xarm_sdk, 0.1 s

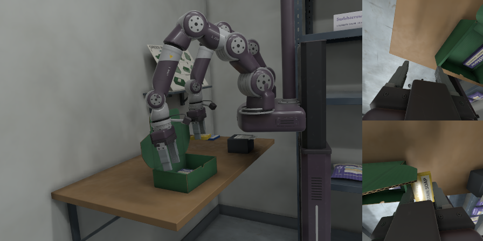R 328 41 148, -6 -4 -100, -13 -99 5, 49. L 332 413 135, -17 -1 -99, 1 -100 1, 70. Base. Camera -28 1309 433, 33 -93 -16, -95 -32 -8
right.set_servo_cartesian([327.6, 40.7, 148.3, 177.1, 3.2, -7.9])
right.set_gripper_position(444)
left.set_servo_cartesian([331.6, 413.0, 134.8, 179.3, 9.6, 0.4])
left.set_gripper_position(634)
base.move(0.0, 0.0, 0.0)

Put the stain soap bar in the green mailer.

right.set_servo_cartesian([329.4, 93.6, 148.5, 177.7, 1.8, -9.4])
right.set_gripper_position(356)
left.set_servo_cartesian([331.7, 414.8, 135.2, 180.0, 9.6, 0.5])
base.move(0.1, 0.0, 0.0)
